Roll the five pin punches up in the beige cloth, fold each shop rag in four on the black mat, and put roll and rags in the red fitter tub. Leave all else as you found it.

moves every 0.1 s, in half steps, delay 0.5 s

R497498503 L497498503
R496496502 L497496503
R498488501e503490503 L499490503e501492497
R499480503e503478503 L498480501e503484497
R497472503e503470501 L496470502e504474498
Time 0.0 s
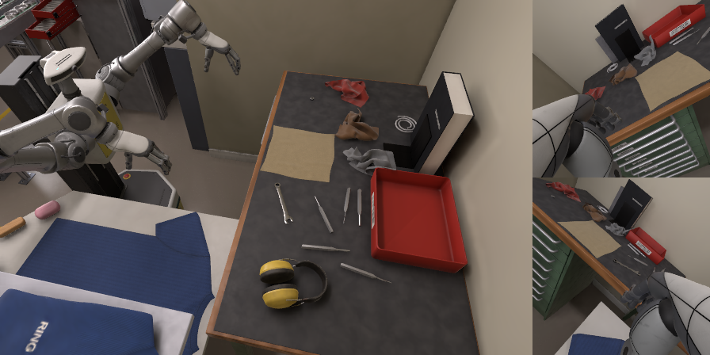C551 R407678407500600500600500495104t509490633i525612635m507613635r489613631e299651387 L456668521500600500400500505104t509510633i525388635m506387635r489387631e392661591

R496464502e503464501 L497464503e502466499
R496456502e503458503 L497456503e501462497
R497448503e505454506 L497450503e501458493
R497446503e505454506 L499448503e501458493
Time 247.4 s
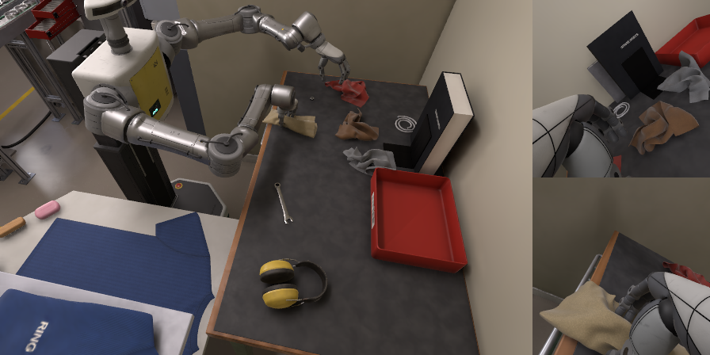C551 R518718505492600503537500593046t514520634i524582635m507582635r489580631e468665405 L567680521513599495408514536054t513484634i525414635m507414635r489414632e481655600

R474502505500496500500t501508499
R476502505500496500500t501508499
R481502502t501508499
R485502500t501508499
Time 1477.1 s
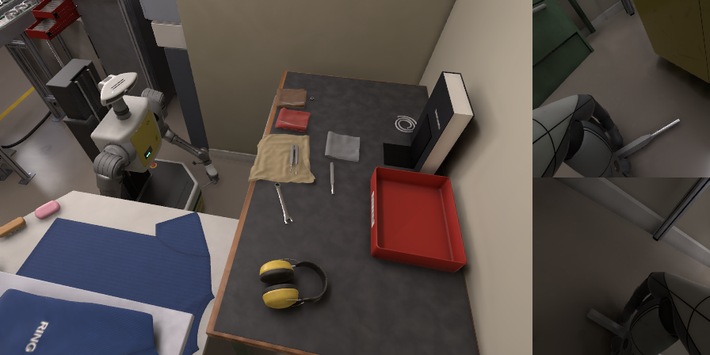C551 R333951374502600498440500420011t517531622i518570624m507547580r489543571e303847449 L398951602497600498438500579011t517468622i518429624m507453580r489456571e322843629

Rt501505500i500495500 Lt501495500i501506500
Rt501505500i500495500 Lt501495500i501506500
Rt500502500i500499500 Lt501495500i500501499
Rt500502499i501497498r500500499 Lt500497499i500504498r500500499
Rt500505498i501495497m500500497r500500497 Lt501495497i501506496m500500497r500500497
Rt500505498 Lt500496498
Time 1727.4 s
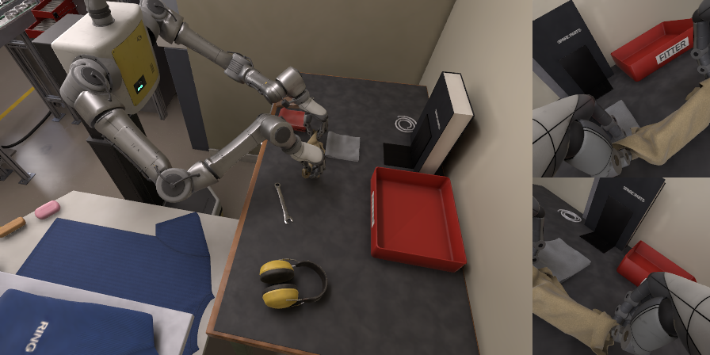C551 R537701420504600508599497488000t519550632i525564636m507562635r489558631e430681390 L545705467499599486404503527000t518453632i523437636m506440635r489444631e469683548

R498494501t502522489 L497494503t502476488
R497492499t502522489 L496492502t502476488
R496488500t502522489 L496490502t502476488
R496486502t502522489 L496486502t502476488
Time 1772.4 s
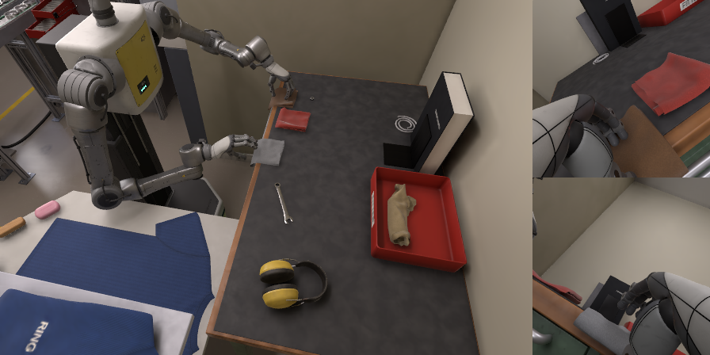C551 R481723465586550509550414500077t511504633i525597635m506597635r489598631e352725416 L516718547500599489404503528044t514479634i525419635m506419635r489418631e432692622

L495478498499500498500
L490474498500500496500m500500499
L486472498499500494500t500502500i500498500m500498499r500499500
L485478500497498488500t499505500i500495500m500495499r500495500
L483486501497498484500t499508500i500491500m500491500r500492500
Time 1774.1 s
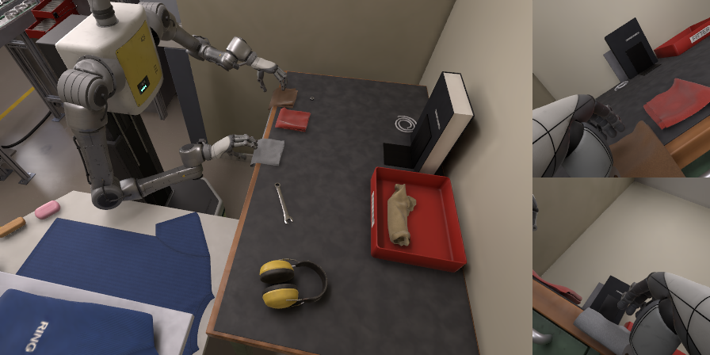C551 R481723465586550509550414500077t511504633i525597635m506597635r489598631e352725416 L507709548533593483410537523076t511495634i525403636m507403635r488402631e409703622

L479510503495498480500
L479510503495498480500
L481514502495498480500
L483516501495500480500
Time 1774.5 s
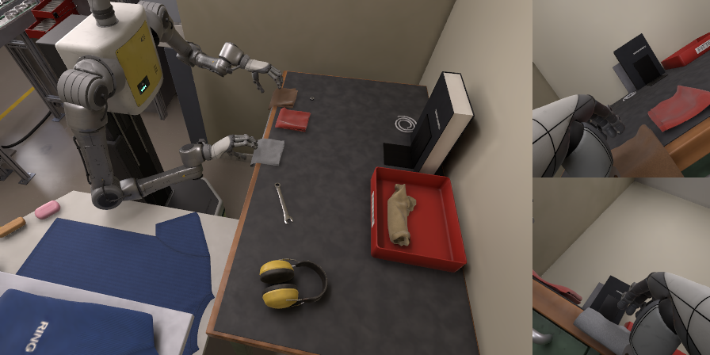C551 R481723465586550509550414500077t511504633i525597635m506597635r489598631e352725416 L504709548547586481416550520076t511495634i525403636m507403635r488402631e395709618

L486516502495500480500
L486516504494498478500
L488520503494498478500
L490522502495498480500
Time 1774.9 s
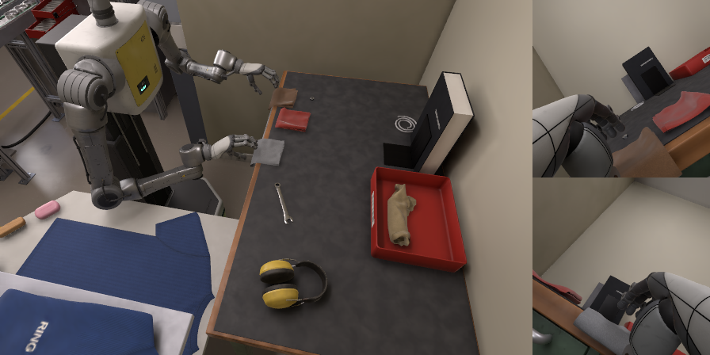C551 R481723465586550509550414500077t511504633i525597635m506597635r489598631e352725416 L500710549559578479424562517076t511495634i525403636m507403635r488402631e380714609

L493528503496498482500
L497530503494500483500
L501528502494500483500
L503524501496500486500
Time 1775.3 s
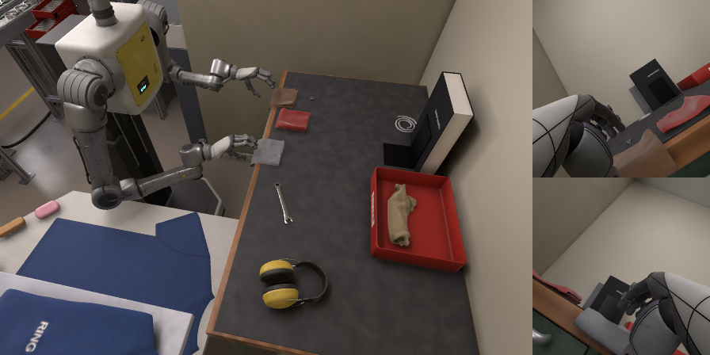C551 R481723465586550509550414500077t511504633i525597635m506597635r489598631e352725416 L498714550570567477434574514076t511495634i525403636m507403635r488402631e367719596

L501518502498498490500
L499510503498498495500
L498504501498500496500
hold
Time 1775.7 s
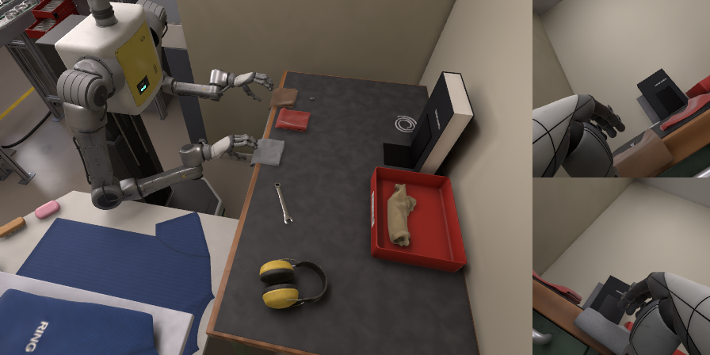C551 R481723465586550509550414500077t511504633i525597635m506597635r489598631e352725416 L497719550579556475445583511076t511495634i525403636m507403635r488402631e360723579

hold
hold
hold
L498498501
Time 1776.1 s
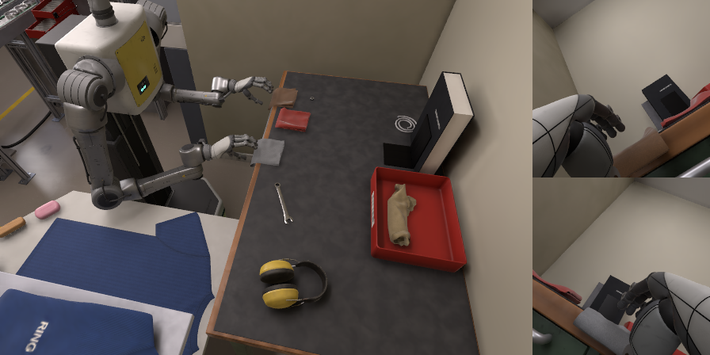C551 R481723465586550509550414499077t511504633i525597635m506597635r489598631e352725416 L498723551583550474451587509076t511495634i525403636m507403635r488402631e359724572

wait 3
R504498498501500497500t500501500r500499500 L504500500t500499500i500501500m500501500r500501500
R510498498t500502500i500499500m500499500r500498500 L511500499499500498500r500502500
R514500498500500496500 L514500496498500496500
R514500498500500496500t500502500i500498500m500498500 L514500496498500496500t500498500i500501500m500502500
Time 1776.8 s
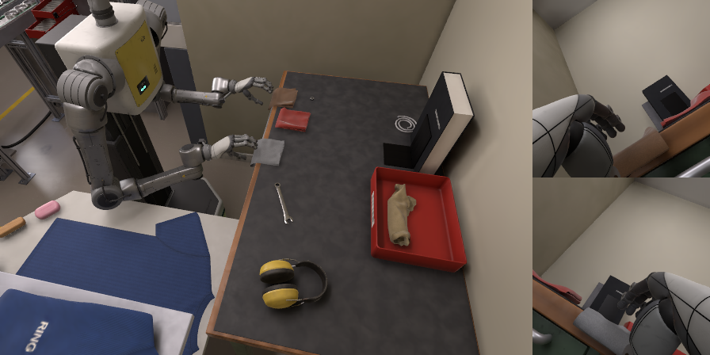C551 R481723465586550509550414500077t511504633i525597635m506597635r489598631e352725416 L498723551583550474451587509076t511495634i525403636m507403635r488402631e360724573

R512500497500500496500m500498500r500499500 L512500497500500496500t500496500i500501500m500501500r500501500
R512498497t500502500i500498500r500498500 L512498497500498496500t500491500i500504500m500502500r500502500
R514500496501500497500m500498500 L513500499498498496500t500499500i500502500
R514500496500500496500t500502500i500498500 L513500499498500496500t500496500i500503500m500502500r500502500
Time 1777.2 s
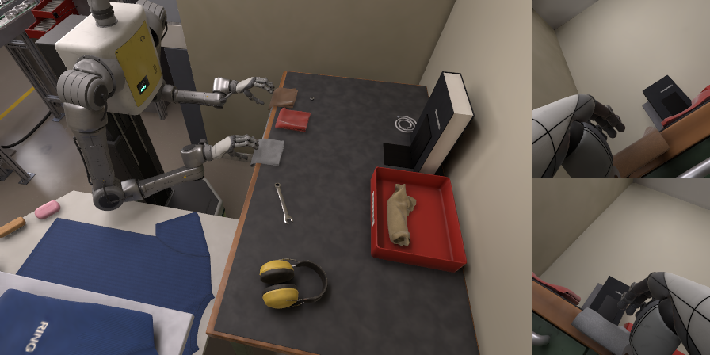C551 R484723465587548509548412499075t511506633i525597635m506597635r489597631e355725414 L500723551584548474452587509075t511495634i525404636m507403635r488403631e362725572

R514500496500500496500m500498500r500499500 L513500499500500496500t500503500i500501500
R512500497500500496500t500502500i500498500r500498500 L513500499500500496500t500501500r500502500
R512500497500500496500 L512500497498500496500i500501500m500502500
R512498497500500496500t500502500i500498500m500498500 L512498497498500496500t500498500
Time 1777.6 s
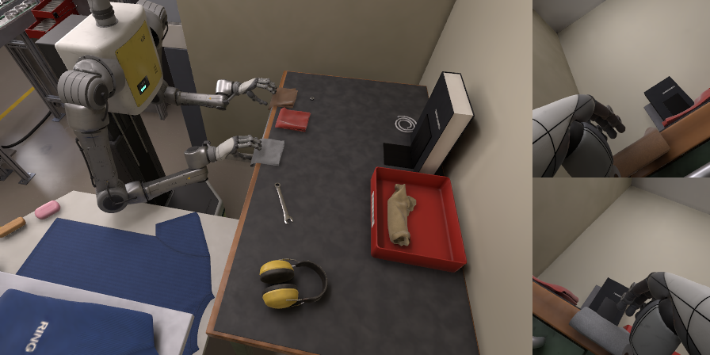C551 R487723464588546509546411499071t512507633i525595635m506595635r489595631e359725411 L504723550585546474455589508066t512489634i525406635m506405635r489405631e365726569

Rt500503500m500499500r500497500 L506498499t500499500m500500501r500503500
R500496500t500508500i500496500m500498500r500495500 L500496500t500493500i500503500m500501500r500505500
Rt500503500m500497500r500497500 L496494502t500499500i500501500r500501500
R496494500t501504500i500495500m500495500r500496500 Lt501496500i500504500m500505500r500503500
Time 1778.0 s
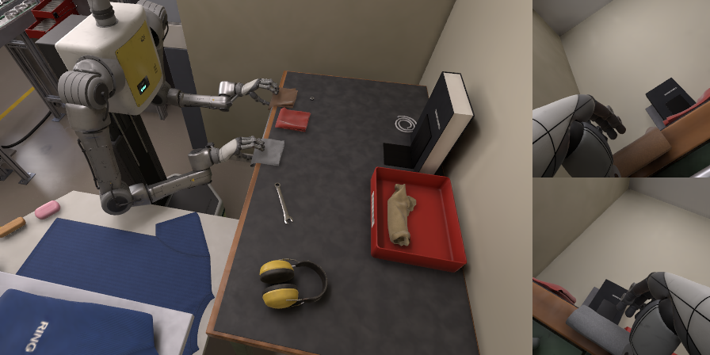C551 R490723463590543509543410499068t512509634i525593635m506593635r489593631e364724409 L507723549586543474457590507067t512490634i525407635m506407635r489407631e368727567

R496494500501500502500t500502500i500495500m500495500r500496500 L496496500t501497500i500505500m500505500r500504500
Rt501504500i500495500m500495500r500495500 L497496499t501496500m500505500r500505500
R498496501t501504500i500496500m500495500r500495500 L498496501t501496500i500505500m500505500r500505500
R498496501498500501500t500504500m500499500r500495500 L496496502501500502500t501496500i500505500m500505500r500505500
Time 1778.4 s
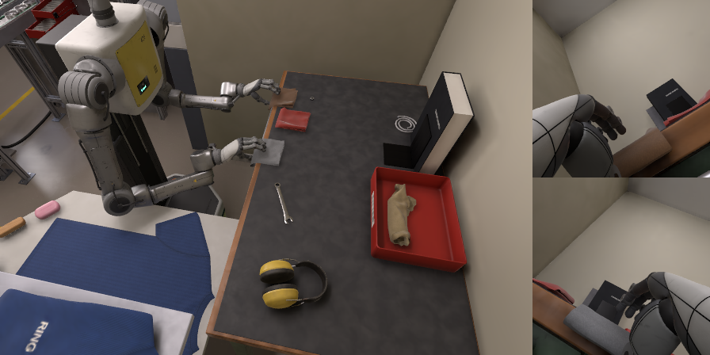C551 R491723463590542509542409499059t513514634i525589635m506591635r489589631e365724408 L508723549587542473458591507061t513486634i525410635m506408635r489410631e369727566

R496494500t501512499i499493499m500497499r500495500 L496494500i500505500m500505500r500505500
Rt500501500i500498500m500497500r500498500 Lt501497500i500505500m500505500r500505500
R496496500501500502500t500502500i500496500m500495500r500497500 L496494500t501497500i500505500m500505500r500504500
R497496499t500501501i500497501m500496501r500496500 L496496500501500502500t501497500i500505500m500505500r500504500
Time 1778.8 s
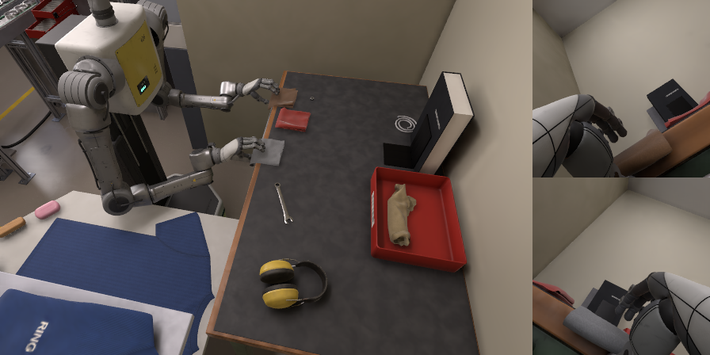C551 R491722463590543509543410498050t513517634i525584635m506585635r489584631e364724409 L508722549587542474458591507052t513483634i525415636m506414635r489415631e369727566

R496494502t500502501m500495500r500495500 L496496502t501497500i500504500m500505500r500504500
R496494502t500503500i500496500m500495500r500495500 L496494502t501496500i500504500m500505500r500504500
R496496500499500503500t501504500i500496500m500494500r500496500 L496494500501500502500i500504500m500504500r500504500
R496496500t500504499i500497499m500499499r500496500 Lt501496500i500504500m500504500r500504500
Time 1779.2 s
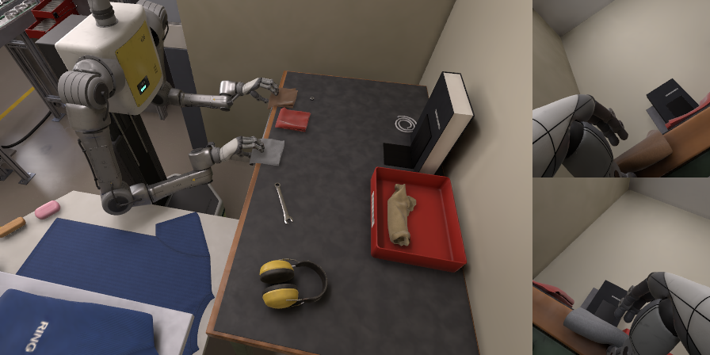C551 R490721463590544509544410499042t514522633i525580635m506581635r489580631e363724409 L507722549586543474457590507042t514479634i525421636m506420635r489421631e368727567

R496494502t501512498i500493499m500498499r500496500 L496496500501500502500t501497500i500504500m500504500r500504500
R496494502501500502500t500501500i500498500m500497500 L496494502t501496500i500504500m500504500r500504500
R496496500t500502501i500497501r500497500 L496494502m500503500r500503500
Rt500500501i500497500m500496500r500496500 L496496502499500503500t501496501i500504500m500504500r500504500
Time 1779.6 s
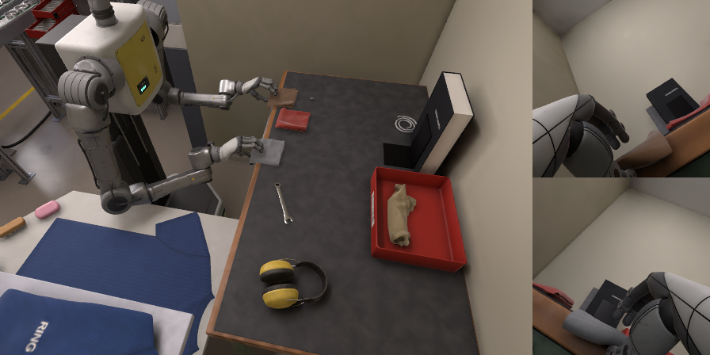C551 R490721463589545509545411499033t514525634i525575635m506575636r489574631e362725411 L507721549586545474456589508033t514475634i525426636m506426635r489426631e368727569

R496498500i500495500m500495500 L496498500
R496498500t501504500i500495500m500495500r500496500 Lt501496500i500504500m500504500r500504500
R496498500499500503500t501504500i500496500m500496500r500495500 L496498500t501494500i500506500m500505500r500505500
R496498500t501504500i500495500m500495500r500495500 Lt501494500m500505500r500505500
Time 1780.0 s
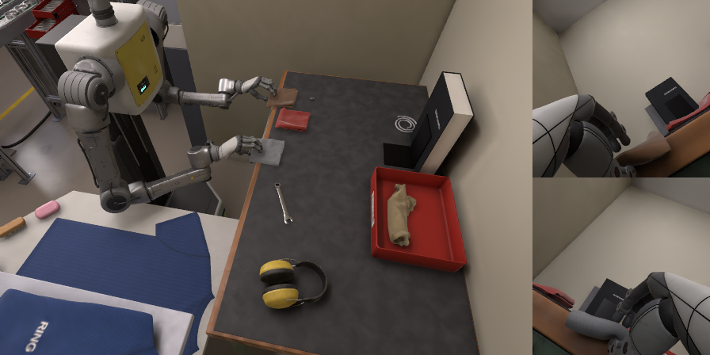C551 R489720463588546509546411499024t515530634i525571635m506572635r489570631e361725412 L506720550585546474455589508024t515472634i525431636m506431635r489430631e367726570

Rt501504500i500495500m500495500r500495500 L496498500501500502500t501495500i500506500m500505500r500505500
R496496500501500502500t501504500i500495500m500495500r500495500 L496496500t501495500i500506500m500506500r500505500
Rt501504500i500494500m500495500r500495500 L496496502501500502500t501494500i500506500m500506500r500505500
R496498502499500503500t501504500i500494500m500495500r500494500 L496498502501500502500i500507499m500506500r500505500
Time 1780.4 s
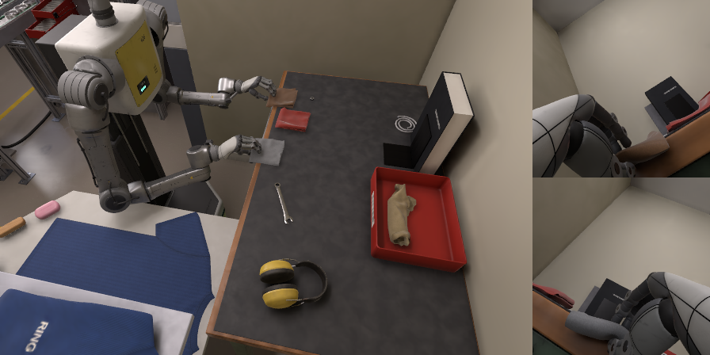C551 R489720463588547509547412499015t516534634i525565636m506566635r489565631e360725413 L506720550585547474454588508015t516467634i525436636m506435636r489435631e367726571

R496498502t501504500i500494500m500495500r500494500 Lt501494499i500507498m500506499r500506500
Rt501506500i500493499m500494500r500494500 Lt501492499m500507499r500506500
Rt501507499m500494499 Lt501491498i499504499m500504498
Rt501503499m500494499 Lt502481494i497509497m500506497
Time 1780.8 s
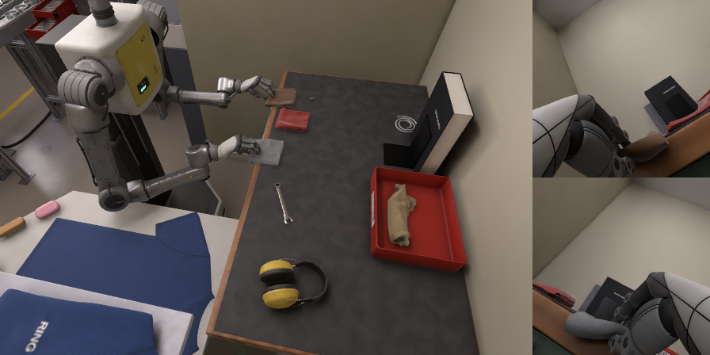C551 R488720463587548509548412499006t516538634i525559636m506560635r489559632e358725414 L505720550584548474453588508003t516462635i525442636m506442636r489441632e367726572

Rt502516495i498492497m500495497 Lt504471488i495515494m499510494
Rt503526491i496488495m500493496 Lt504469487i495517493m499511494
Rt504534487i495485493m499491495 Lt504469487
Rt504533487 Lt504469487
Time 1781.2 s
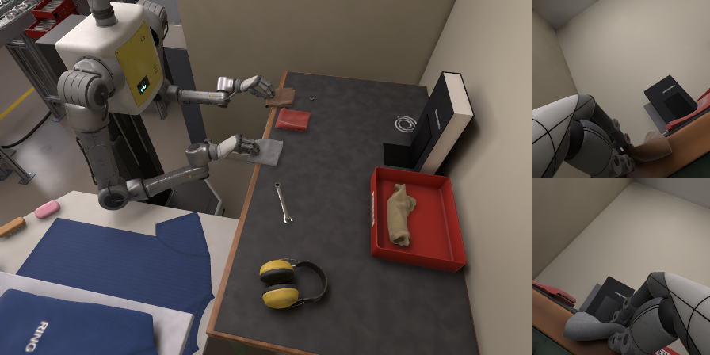C551 R488720463587549509549413499002t516537636i526554636m506556637r489552632e358726415 L505720550584548474452587509001t516462636i526445636m507444637r489448632e367726572

Rt504533487 Lt504470487i494514494
Rt504533487i494488495 Lt504470487
Rt504533487 Lt504470487
Rt504533487 Lt504470487
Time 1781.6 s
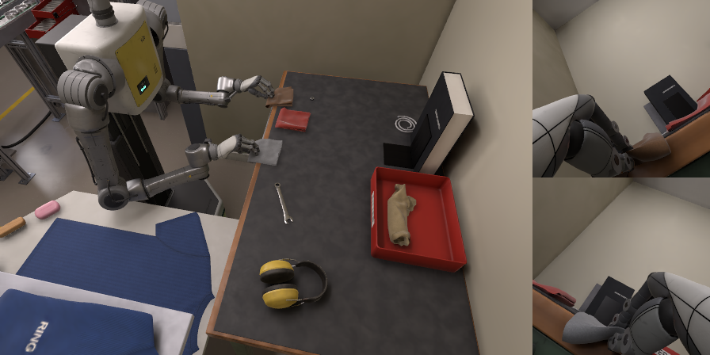C551 R488720463587549509549413499001t516537636i525552635m507556636r489552632e358726415 L505720550584548474452587509000t517460635i527448635m507445636r489449632e367726572

Rt504532487 Lt504470487
Rt504532487 Lt504470487
Rt504532487 Lt504470487
Rt504532487 Lt504470487
Rt504532487 L497498499501500502500t504470487
R499496498501500502500t504532487e494504516 L499494498t504470487
R501490497500500504500t504532487e490506531 L500490500502502504500t504470487
R502484499499500507500t504532487e490508542 L501486502501502506500t504470487
R503480501499500507500t504532487e492508545 L503480501502500508500t504470487
R505472496500502509500t504532487e501506537 L504476498503500512500t504470487
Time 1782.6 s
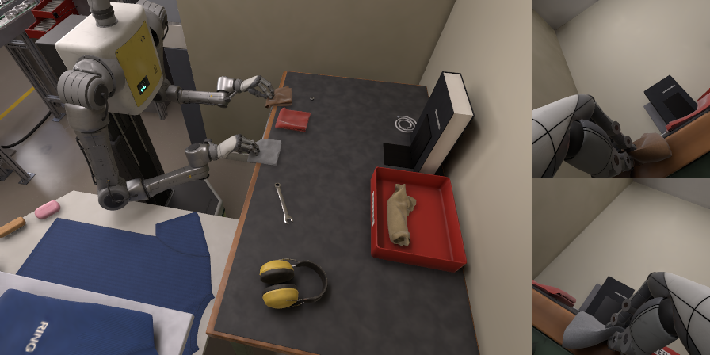C551 R488720463587549509549413499000t516538636i528551635m505556637r489552632e358726415 L505720550584548474452587509000t517460635i529449635m507445636r489449632e366726573

R505470498500502513500t504532487e516504515 L505472498504500514500t504470487
R509470500499500516500t504532487e537500479 L507468497505502515500t504470487
R509468500499498516500t504532487e554492449 L508464498505502515500t504470487e549476588
R510466498499500516500t504532487 L510464498504500514500t504470487e554474579
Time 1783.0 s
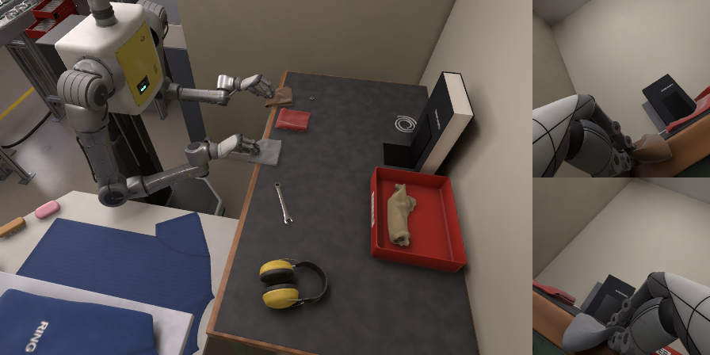C551 R489718463585552509553415500000t516538636i528551635m505556637r489551632e356727423 L505718550582552474449585510000t517460635i529449635m507445636r489449632e368725579

R511468495498500514500t504532487 L511466495503500512500t504470487e552476562
R514468496499500512500t504532487 L513468494504500509500t504470487e553480548
R515468495500500509500t504532487 L515468493504500509500t504470487e553482539
R517468494499500507500t504532487 L516470493t504470487
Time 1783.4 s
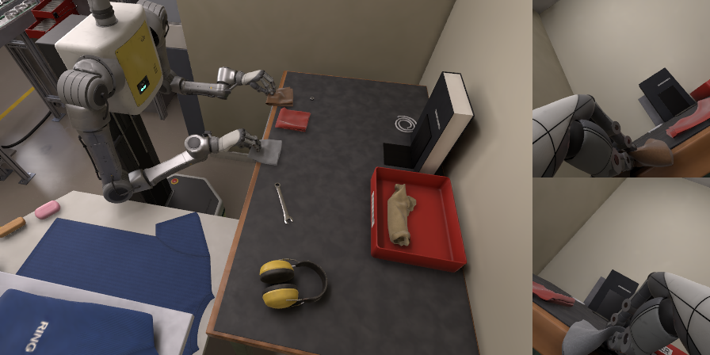C551 R491711462578562510562421500000t516538636i528551635m505556637r489551632e363727420 L507712549574562476439578513000t517460635i529449635m507445636r489449632e376721594

R518470496t504532487 L519468494502502504500t504470487
R520470495499500503500t504532487 L519470494502502504500t504470487
R519470494499500503500t504532487 L519470494502500504500t504470487
R518470492500500504500t504532487 L518470492502500504500t504470487
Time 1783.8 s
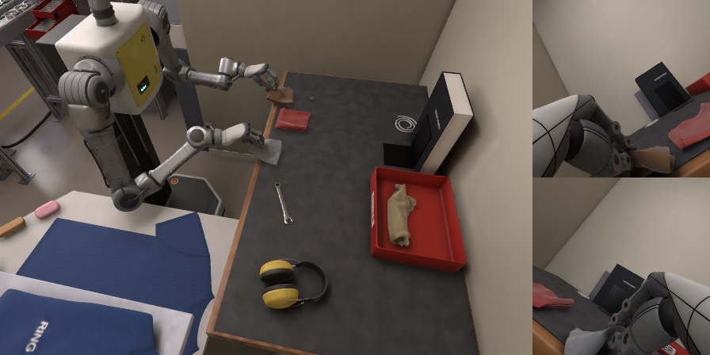C551 R494706462573568509568427501000t516538636i528551635m505556636r489551632e375724411 L510706549570568477434573514000t517460635i529449635m507445636r489449632e387717605

R518470492500500504500t504532487 L518470492502500504500t504470487
R519470494500500504500t504532487 L521470493502500504500t504470487
R519470494500500504500t504532487 L521468493500502504500t504470487
R520468491500500504500t504532487 L521468493501502506500t504470487
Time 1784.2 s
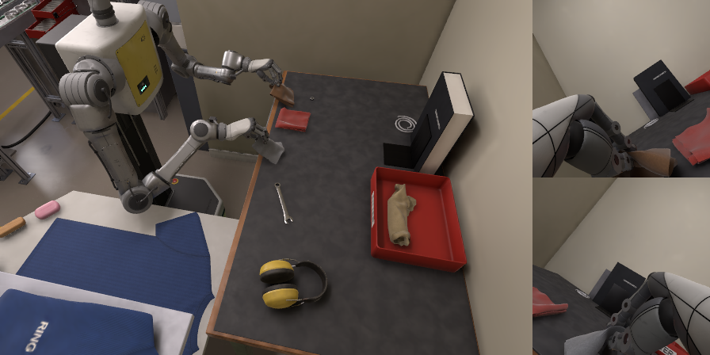C551 R499699461570571509571430502000t516538636i528551635m505556636r489551632e384722408 L515699547567571478431570516000t517460635i529449635m507446636r489449632e397714610

R522468490498500505500t504532487 L521468493502502505500t504470487
R519470489499500507500t504532487e549474482 L521470493502502505500t504470487
R519470489501500506500t504532487e544474482 L520470491502500505500t504470487
R518472487500500504500t504532487 L518472492502500505500t504470487
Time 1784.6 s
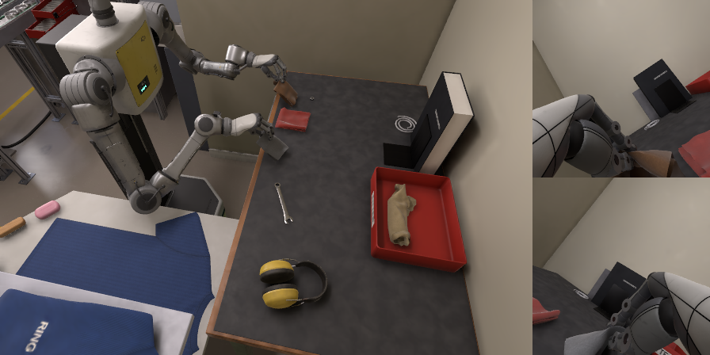C551 R503694459568573509573432502000t516538636i528551635m505556636r489551632e393719406 L519694546565573478429568516000t517460635i529449635m507446636r489449632e408710612

R518476487498500505500t504532487 L518474492502502505500t504470487
R517478488499500507500t504532487 L515478493502502505500t504470487
R515480489501500506500t504532487 L513480494501502506500t504470487
R514482487500500504500t504532487 L512480492t504470487
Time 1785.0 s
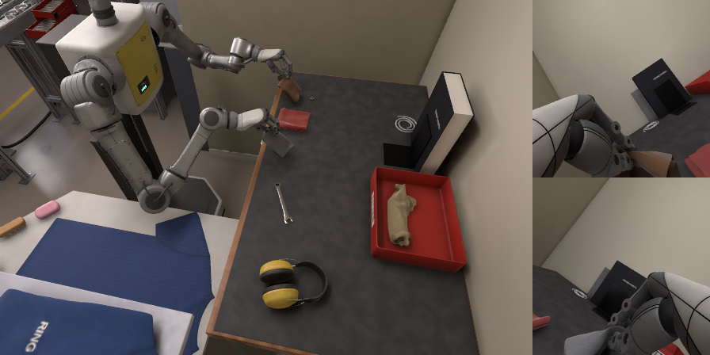C551 R508688457564576509576436502000t516538636i528551635m505556636r489551632e403714402 L524688544561576478426565518000t517460635i529449635m507446636r489449632e419705615

R514482483499500503500t504532487 L513480490502500504500t504470487
R514482483499500503500t504532487 L513482490502500504500t504470487
R513482481500500504500t504532487 L513482490502502504500t504470487
R512484479t504532487 L511484491t504470487
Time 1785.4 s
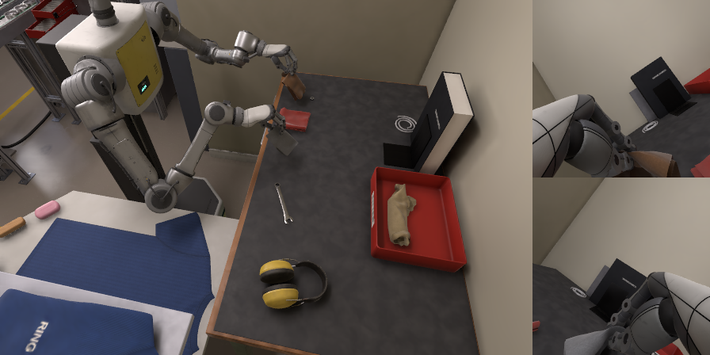C551 R512683455561579509579439503000t516538636i528551635m505556636r489551632e410709400 L528684543557579479423561520000t517460635i529449635m507446636r489449632e427700616

R512482479t504532487 L510482489t504470487
R512484479501500502500t504532487 L510484489501500502500t504470487
R512484477t504532487 L510482489t504470487
R510484473t504532487 L510482489501502502500t504470487
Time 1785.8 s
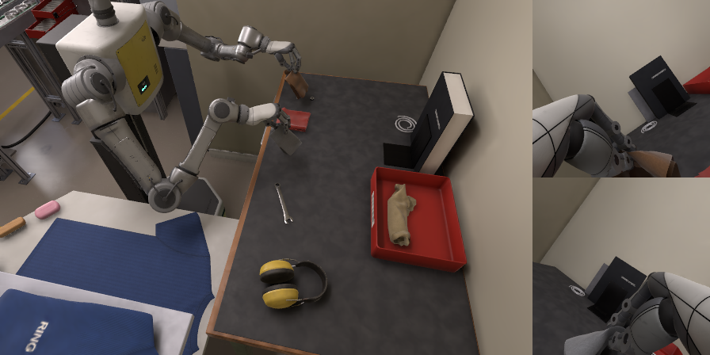C551 R516680451558581508581442503000t516538636i528551635m505556636r489551632e414705398 L532680541554581479421558521000t517460635i529449635m507446636r489449632e434696616

R510484473t504532487 L509484487t504470487e524484495
R509486472t504532487 L508486488t504470487e523488492
R509486472t504532487 L508486488t504470487e522492490
R508486470t504532487 L509486485t504470487
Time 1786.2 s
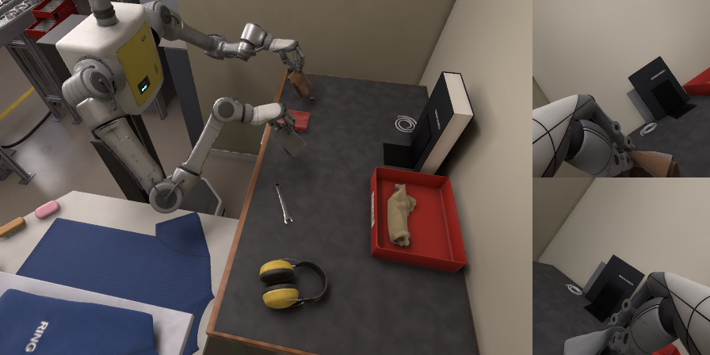C551 R519677447557582509582443503000t516538636i528551635m505556636r489551632e417702394 L535677539553582479421557522000t517460635i529449635m507446636r489449632e439694614

R507486468500500500500t504532487 L509484485t504470488
R507486466t504532487 L507486486t504470488
R507486466t504532487 L507486486t504470487
R507488466t504532487 L506488484t504470487
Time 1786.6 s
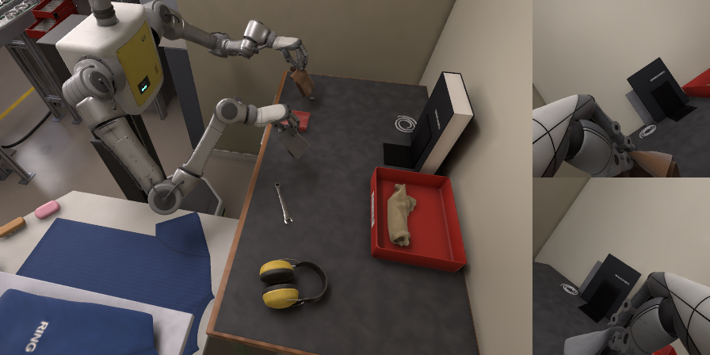C551 R522674442556582509582443503000t516538636i528551635m505556636r489551632e417699391 L537674536553582479421557522000t517460635i529449635m507446636r489449632e444692613

R508490464t504532487 L504490485499502498500t504470487
R505490463t504532487e493482475 L504490485t504470487
R505490463499500498500t504532487 L504490485t504470487
R504490461t504532487 L503490483t504470487
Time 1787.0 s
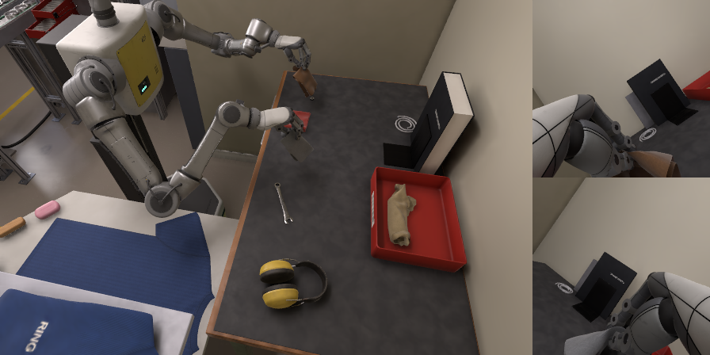C551 R524671435556582509582443503000t516538636i528551635m505556636r489551632e417696386 L539672533553582479421557522000t517459635i529449635m507446636r489449632e448690610

R503492459t504532487 L503490483t504470487
R503492459t504532487 L501492484t504470487
R503492459t504532487 L501492484t504470487
R502492457t504532487 L501492484t504470487
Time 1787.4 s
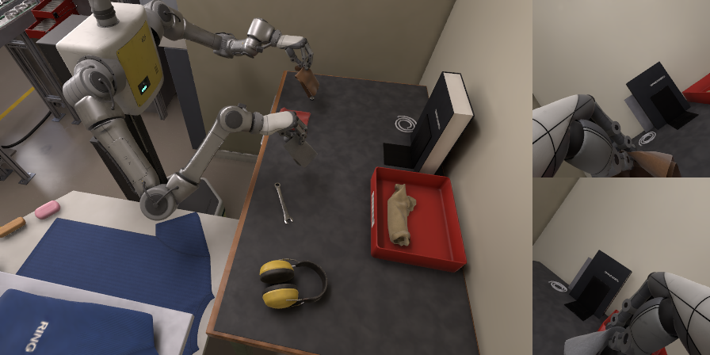C551 R526669427556582509582443503000t516538636i528551635m505556636r489551632e415692381 L541670530553582478421557523000t517459635i529448635m507446636r489449632e450690608

R502494455t504532487 L501494484t504470487
R500496461t504532487 L500496485t504470487
R499496465t504532487 L498496486t504470487
R500496471t504532487 L498496490t504470487
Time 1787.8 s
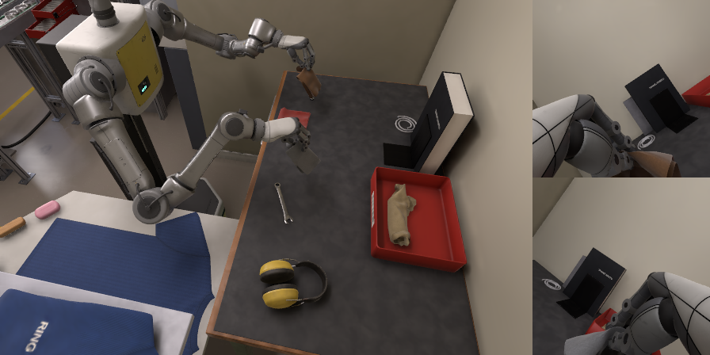C551 R527668418557582508582443503000t516538636i528551635m505556636r489551632e413689376 L542669526553582478421557523000t517459635i529448635m507446636r489449632e453690604

R498498477t504532487 L497498493500502500500t504470487
R499498483t504532487 L498498495t504470487
R497498488t504532487 L498498495t504470487
R498498495t504532487 Lt504470487
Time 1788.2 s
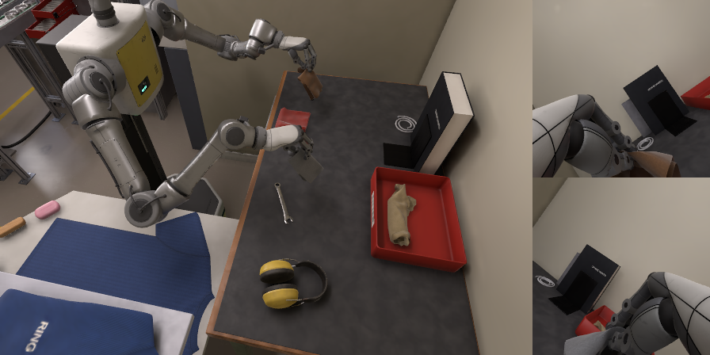C551 R528667409557582508582443503000t516538636i528551635m505556636r489551632e410686372 L543668523553582478421557523000t517459635i529448635m507446636r489449632e455690601

Rt504532487 Lt504470487
Rt504532487 Lt504470487
Rt504532487 Lt504470487
Rt504532487 Lt504470487
